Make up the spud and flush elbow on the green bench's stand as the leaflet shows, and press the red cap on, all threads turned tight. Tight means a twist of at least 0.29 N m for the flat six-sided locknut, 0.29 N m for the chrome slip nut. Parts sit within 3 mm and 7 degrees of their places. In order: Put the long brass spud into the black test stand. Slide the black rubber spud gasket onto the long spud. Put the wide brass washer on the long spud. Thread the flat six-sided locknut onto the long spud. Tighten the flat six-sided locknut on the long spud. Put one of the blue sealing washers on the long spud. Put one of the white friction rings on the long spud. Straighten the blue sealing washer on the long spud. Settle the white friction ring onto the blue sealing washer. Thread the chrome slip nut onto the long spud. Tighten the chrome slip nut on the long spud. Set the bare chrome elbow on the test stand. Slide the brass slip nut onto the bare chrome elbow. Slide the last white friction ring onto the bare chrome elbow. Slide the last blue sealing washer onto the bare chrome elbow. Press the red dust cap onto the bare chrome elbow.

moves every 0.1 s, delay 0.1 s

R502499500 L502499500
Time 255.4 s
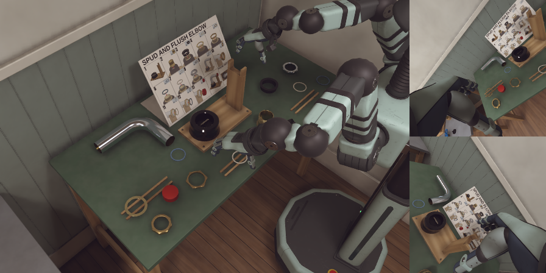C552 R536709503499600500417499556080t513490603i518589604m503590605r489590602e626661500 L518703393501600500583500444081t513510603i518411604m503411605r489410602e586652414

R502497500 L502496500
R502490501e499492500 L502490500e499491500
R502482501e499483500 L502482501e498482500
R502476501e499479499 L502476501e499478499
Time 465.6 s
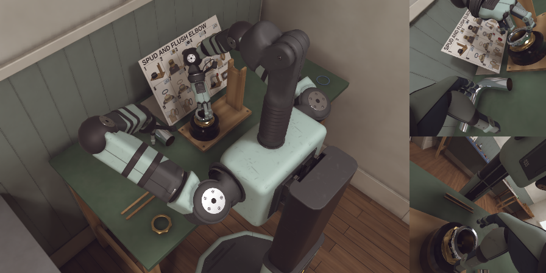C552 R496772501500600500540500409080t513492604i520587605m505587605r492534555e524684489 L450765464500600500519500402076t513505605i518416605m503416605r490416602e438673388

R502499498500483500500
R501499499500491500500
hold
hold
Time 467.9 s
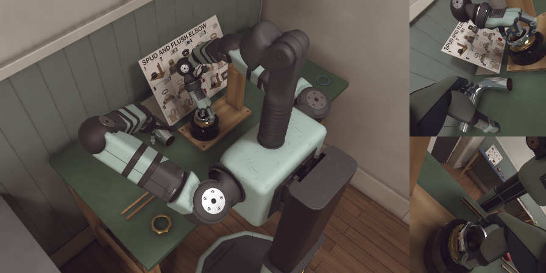C552 R497779501500600500559500420065t513501604i520579605m505579605r492534555e519690487 L450765464500600500519500402076t513505605i518416605m503416605r490416602e438673388

Rt502534495i499483500m500483498
Ri499483500
Rt502533495i499482500m500482498r500500498
Rr500500498
Rr500500498
hold
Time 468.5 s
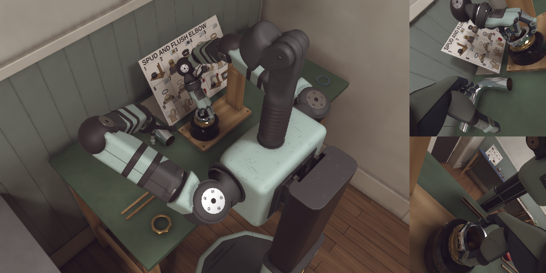C552 R497779501500600500559500420062t513503605i520577605m506578605r492534550e519690487 L450765464500600500519500402076t513505605i518416605m503416605r490416602e438673388

Rm499483498r500500498
R502500499500503500500
R502500499500520500500
R501500499500538500500r500501498
R501500499500547500500
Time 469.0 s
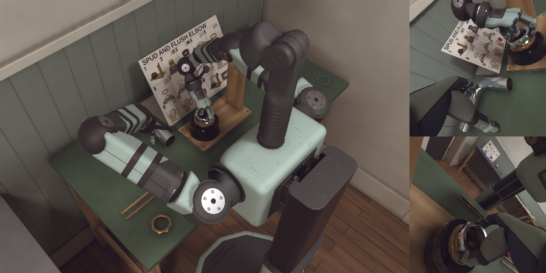C552 R497779501500600500549500413062t513503605i520577605m505578605r492534549e521689489 L450765464500600500519500402076t513505605i518416605m503416605r490416602e438672388

R501500499500548500500
R501500499500548500500
R500499499500548500500r500501500
R500499500501548500500e525479507
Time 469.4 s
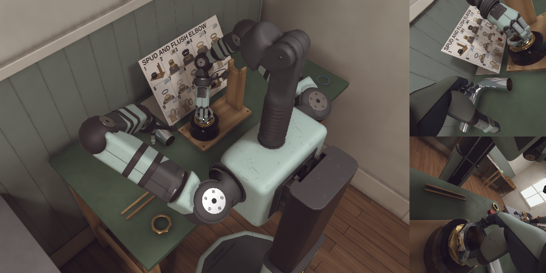C552 R497779501500600500471500404062t513503605i520578605m505578605r492535547e534679496 L450765464500600500519500402076t513505605i518416605m503416605r490416602e438673388

R500500500501548500500
R500500500501548500500
R500500501500548500500
R500500501500547500500
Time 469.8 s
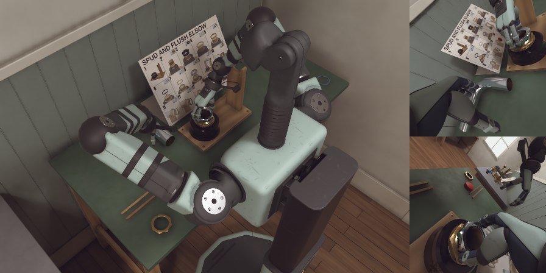C552 R497779500500600500415500447062t513503605i520578605m505578605r492536547e544671497 L450765464500600500519500402076t513505605i518416605m503416605r490416602e438673388

R501500501501548499500
R501500501501548499500
R501500501501545500500
R501499501501527500500
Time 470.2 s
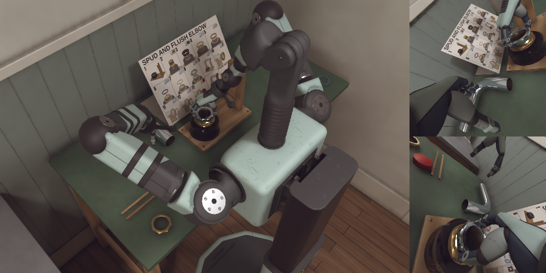C552 R497779500500600499401500516062t514503605i520578605m505578605r492536547e543665493 L450765464500600500519500402076t513505605i518416605m503416605r490416602e438673388

hold
hold
R501499501500500500500
hold
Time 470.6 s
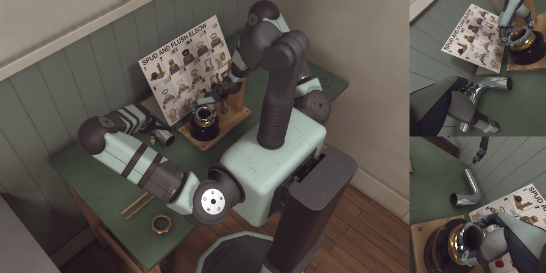C552 R497779500499600500405499532062t514503605i520578605m505578605r492536547e542665492 L450765464500600500519500402076t513505605i518416605m503416605r490416602e438673388

R501500501500502499500
R501500500500517499500e490498492
R502501500500532499500e487499491
R501500500500530499500e489502494
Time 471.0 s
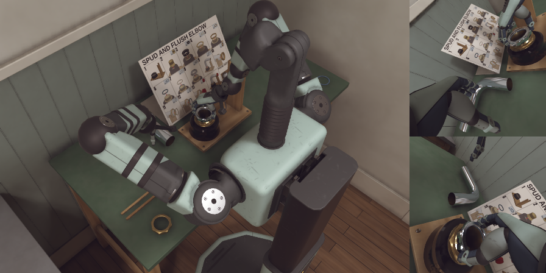C552 R497779500499600500412500548062t514503605i520578605m505578605r492536547e539664490 L450765464500600500519500402076t513505605i518416605m503416605r490416602e438673388

R501500500500515499500t499534495
R502500501500504500500
hold
hold
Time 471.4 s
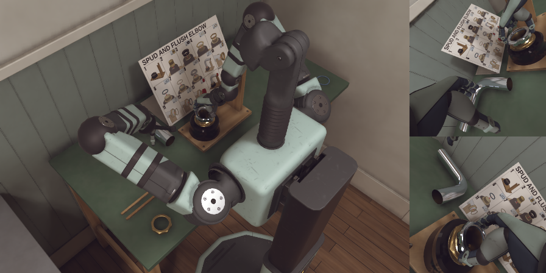C552 R496779500499600500424499565062t513503605i520578606m505578605r492536547e538664489 L450765464500600500519500402076t513505605i518416605m503416605r490416602e438673388

R502500500500516498500e486502491
R502500500500531498500
R502500500501531499500
R502500500501518500500
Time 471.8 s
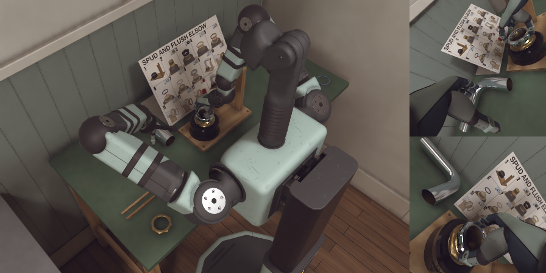C552 R496779500500600500440500580062t513503605i520578605m506578605r492536547e531665484 L450765464500600500519500402076t513505605i518416605m503416605r490416602e438673388

hold
hold
hold
R502500500499520499500
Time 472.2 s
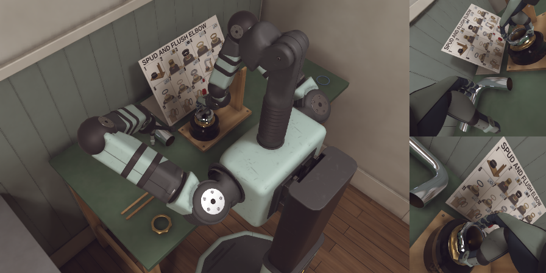C552 R496779500499600501454499589062t513503605i520578606m506578605r492536547e526666480 L450765464500600500519500402076t513505605i518416605m503416605r490416602e438673388

R502500500499538499500
R502500500500530499500
R502500500500512500500
R503500500
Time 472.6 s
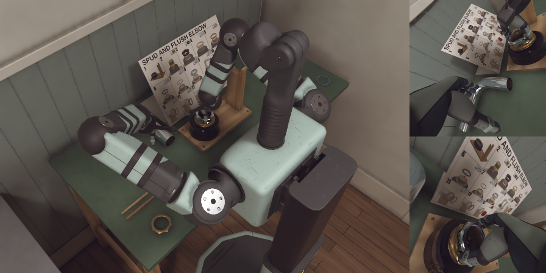C552 R496779500500600500490500599062t513503605i520578605m505578605r492536547e520668474 L450765464500600500519500402076t513505605i518416605m503416605r490416602e438673388

R503500500500500500500
hold
R502500500500502500500
R502500500499519500500
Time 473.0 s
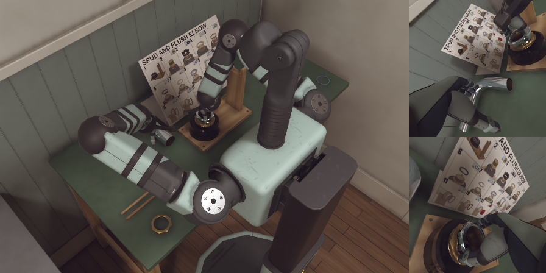C552 R496779500500600501490499600062t513503605i520577606m506578605r492536547e520668474 L450765464500600500519500402076t513505605i518416605m503416605r490416602e438673388

R502500500499537500500
R502500499500529499500
R502500499500512499500
hold
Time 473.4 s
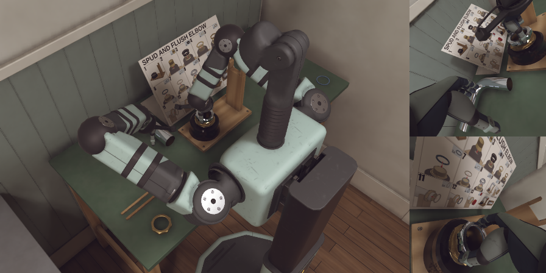C552 R496779500500600501526499596062t513503605i520577606m505578605r492536547e516671472 L450765464500600500519500402076t513505605i518416605m503416605r490416602e438673388

hold
R502500499499506501500
R502500499500512500500
R502500499500509500500
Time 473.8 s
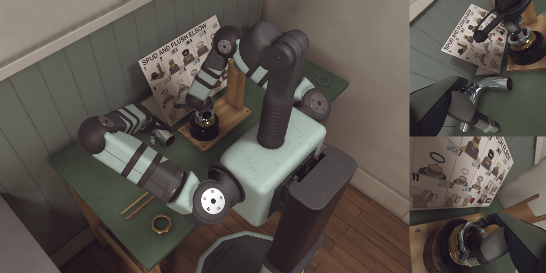C552 R496779500500600500533500595062t513503605i520577606m505578605r492536547e516672472 L450765464500600500519500402076t513505605i518416605m503416605r490416602e438672388

Rt502534494m500483498
hold
hold
Rt500517499i499491500m499491499
Rt499500500i499500500m499500500
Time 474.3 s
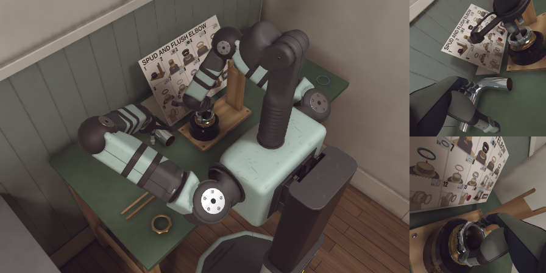C552 R496779500500600501540499591065t513501604i520579605m506579605r492536547e516673472 L450765464500600500519500402076t513505605i518416605m503416605r490416602e438672388

R501500499t499500500i500501500
Rt499500500m500501500
Rt499500500i500501500
Rm500501500
Rt500495500i500505500m500505500
Rt500492500i500508499m500509500r500499504
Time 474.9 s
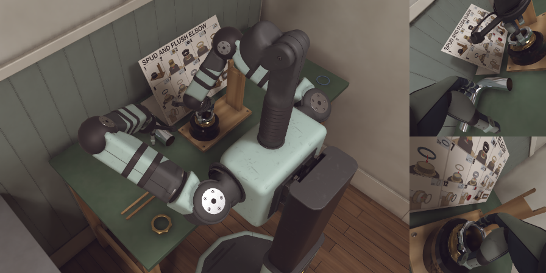C552 R497779500500600500540500592069t513499604i521581605m506581605r492536547e516673472 L450765464500600500519500402076t513505605i518416605m503416605r490416602e438673388

Rt500492499
Ri499503500m499503500r500499505
Rt500498500r500499504
R501499500i500499501r500499504
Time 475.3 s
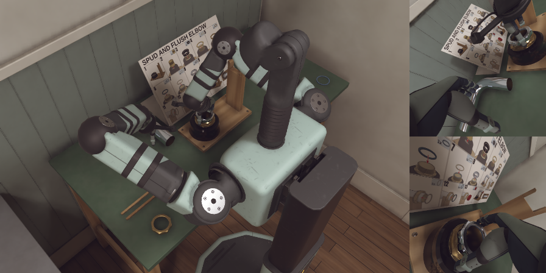C552 R496779500500600500540500592080t513492604i520588605m505588605r492534553e516673472 L450765464500600500519500402076t513505605i518416605m503416605r490416602e438673388

Rm500499500
Ri500499500
R501495500
R501487500
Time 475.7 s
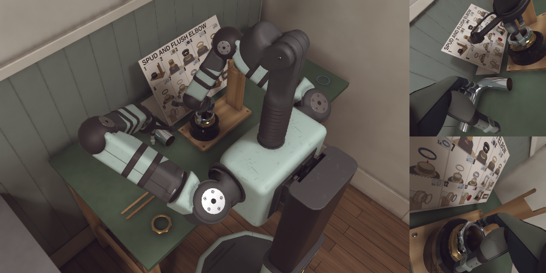C552 R496779500500600500540500592080t513491604i520585606m505587605r492534555e516673472 L450765464500600500519500402076t513505605i518416605m503416605r490416602e438673388

R501482500
R501482499
R501487499
R501494500
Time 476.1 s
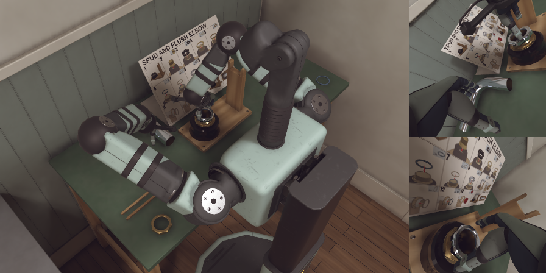C552 R496772500499600500540500592080t513491604i520583606m505587605r492534555e518668471 L450765464500600500519500402076t513505605i518416605m503416605r490416602e438673388

hold
hold
hold
hold
R502499499500493500500
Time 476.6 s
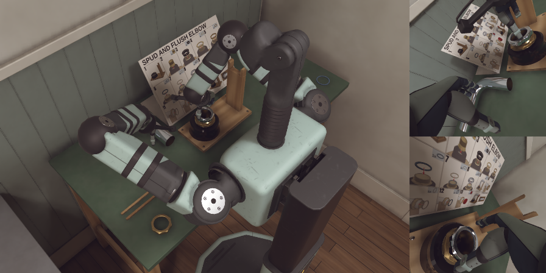C552 R496771500500600500540500592080t513491604i520583606m505587605r492534555e519667471 L450765464500600500519500402076t513505605i518416605m503416605r490416602e438673388

R501499499500484500500
R501500500499473500500
R502500500499465501500
R502499500500462501500
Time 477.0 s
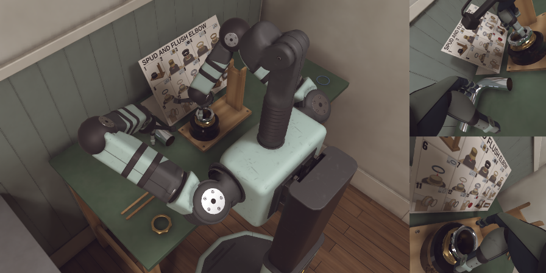C552 R496771500500600500510500599080t513491604i520583606m505587605r492534555e523663472 L450765464500600500519500402076t513505605i518416605m503416605r490416602e438673388

R501499499500461501500
R501500499499460501500
R501500500499460501500
R501500500500460501500
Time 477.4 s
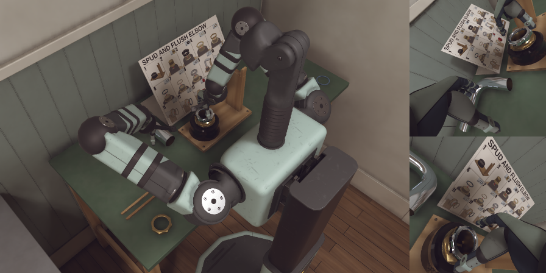C552 R496771500500600499452500588080t513491604i520583606m505587605r492534555e535659482 L450765464500600500519500402076t513505605i518416605m503416605r490416602e438673388

R502500500500460501500e541501530
R501499500500460500500
R500498499500460500500
R500499499499459501500
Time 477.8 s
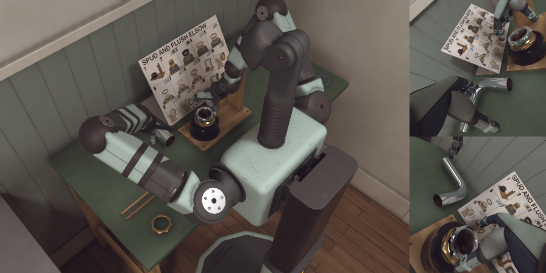C552 R497771500500600500415500553080t513491604i520583606m505587605r492534555e548660491 L450765464500600500519500402076t513505605i518416605m503416605r490416602e438673388

R500500500499459501500
R500500500500460501500
R500500499500463500500
R501499499500471500500
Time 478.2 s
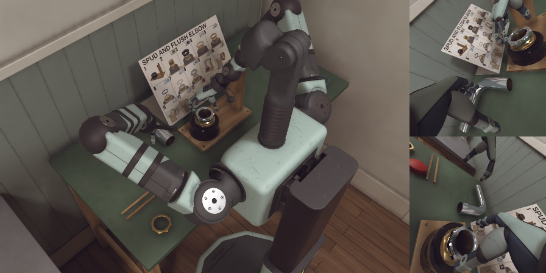C552 R497772501500600500401500488080t513491604i520583606m505587605r492534555e558665499 L450765464500600500519500402076t513505605i518416605m503416605r490416602e438673388

R501499498500480500500
R501499499500490500500
hold
R501500499
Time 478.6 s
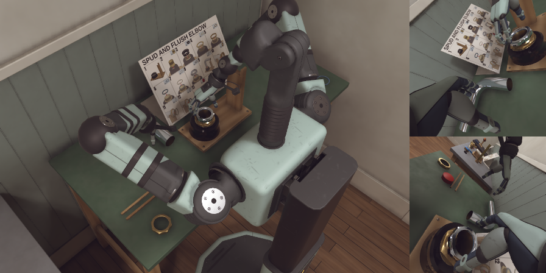C552 R497771500500600500407500463080t513491604i520583606m505587605r492534555e557666499 L450765464500600500519500402076t513505605i518416605m503416605r490416602e438673388

R500500499500500500500
hold
hold
hold
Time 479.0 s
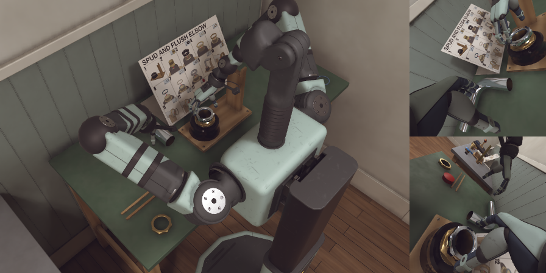C552 R496771501500600500407500463080t513491604i520583606m505587605r492534555e556667499 L450765464500600500519500402076t513505605i518416605m503416605r490416602e438673388

R502505498500501500500
R503510498
R503512498501501500500
R501511499
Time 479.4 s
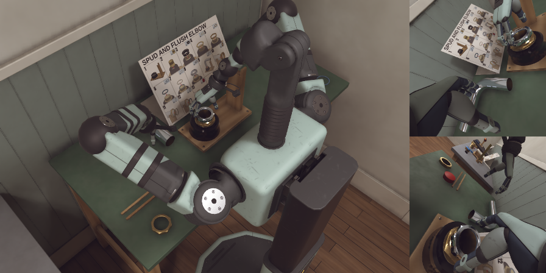C552 R497774500500600500407500464080t513491604i520583606m505587605r492534555e556668500 L450765464500600500519500402076t513505605i518416605m503416605r490416602e438673388

R501510499
R500508499
hold
R500501499
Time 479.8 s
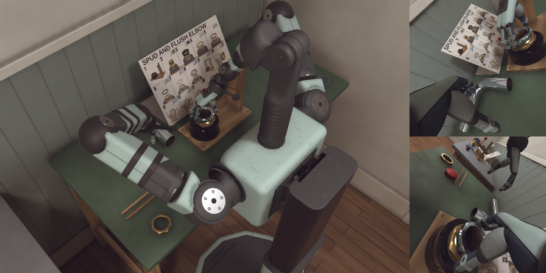C552 R497779500500600500407500464080t513491604i520583606m505587605r492534555e554671502 L450765464500600500519500402076t513505605i518416605m503416605r490416602e438673388

Ri500504499
R501499499
R501499499t500504501i500502499m500498500
Rt500508501i500497500m500495500
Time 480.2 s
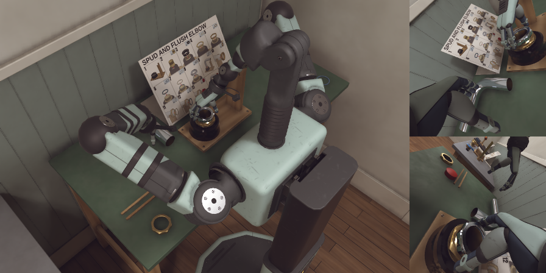C552 R497779500500600500407500464080t513491604i520586605m505587605r492534555e554672502 L450765464500600500519500402076t513505605i518416605m503416605r490416602e438673388

Ri500496500m500495500
Ri500495500m500495500
Rt500503500i500496500m500495500
Rt500503500i500495500m500495500
